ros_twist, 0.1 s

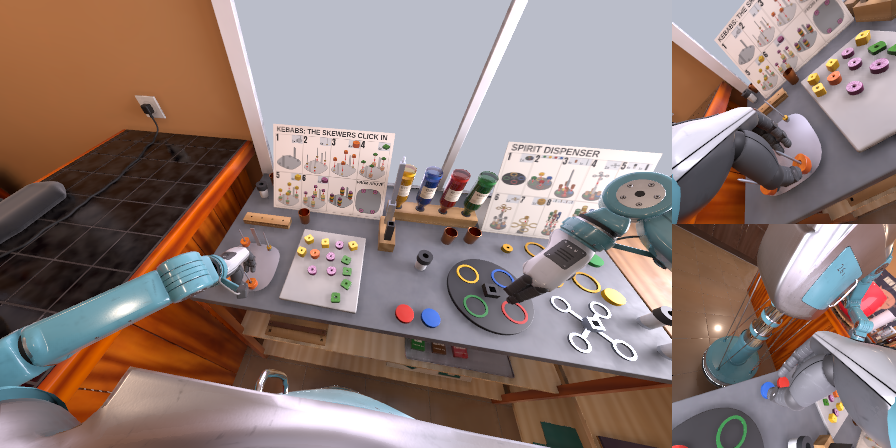R 347 -313 202, 0 0 -100, -59 81 0, 10, tips 15 29 124, 16 65 125, 6 44 74. L 364 291 75, 0 0 -100, -100 -10 0, 31, tips 15 -24 124, 22 -71 125, 4 -70 126. Base. Head 9 49. Camera 111 12 621, 65 10 -75, 15 -99 0

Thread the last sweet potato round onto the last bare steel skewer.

right_twist: {linear: {x: 0.000, y: 0.000, z: 0.000}, angular: {x: 0.00, y: 0.00, z: 0.00}}
right_gripper: {position: 0.010}
right_thumb: {thumb_x: 0.000, thumb_y: 0.000, thumb_z: 0.000}
right_index: {index_x: 0.000, index_y: 0.000, index_z: 0.000}
right_middle: {middle_x: 0.000, middle_y: 0.000, middle_z: 0.000}
left_twist: {linear: {x: 0.001, y: -0.008, z: 0.111}, angular: {x: 0.00, y: 0.00, z: 0.00}}
left_gripper: {position: 0.049}
left_thumb: {thumb_x: 0.000, thumb_y: 0.000, thumb_z: 0.000}
left_index: {index_x: 0.000, index_y: 0.000, index_z: 0.000}
left_middle: {middle_x: 0.000, middle_y: 0.000, middle_z: 0.000}
cmd_vel: {linear: {x: 0.000, y: 0.000}, angular: {z: 0.00}}
head: {pan: 0.00, tilt: 0.00}
